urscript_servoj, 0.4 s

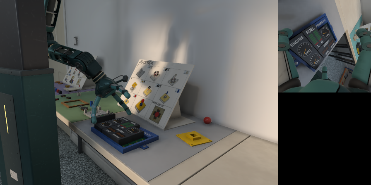R joints 85 -32 110 30 -46 54, 98 -257 888, -24 -70 -67, -93 -4 38, 148, tips 0 -96 146, 82 47 146, -82 48 146. Torso joints 832. Base. Camera -470 -682 1122, 84 49 -22, 51 -86 3
servoj([1.4850, -0.5564, 1.9175, 0.5259, -0.8076, 0.9416])
rq_move(0)
set_thumb([0.000, -0.096, 0.146])
set_index([0.082, 0.047, 0.146])
set_middle([-0.082, 0.048, 0.146])
set_torso([0.832])
set_base([0.000, 0.000, 0.0000])

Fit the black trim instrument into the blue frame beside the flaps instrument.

servoj([1.3752, -0.6257, 2.1604, 0.4381, -1.0423, 1.2348])
set_thumb([0.000, -0.082, 0.153])
set_index([0.072, 0.042, 0.153])
set_middle([-0.072, 0.042, 0.152])
set_base([0.000, 0.000, 0.0001])
